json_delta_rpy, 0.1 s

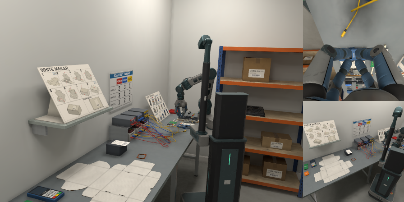R 365 218 162, 23 -13 -97, 95 26 19, 17, tips 0 -18 158, 18 0 158, 0 18 158, -19 0 158. Base. Camera -1812 789 731, 97 -13 -20, -13 -99 3

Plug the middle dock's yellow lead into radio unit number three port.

{"arm": {"position": {"x": -0.1, "y": -7.7, "z": -9.9}, "rotation": {"roll": -0.5, "pitch": -0.7, "yaw": -5.7}}}
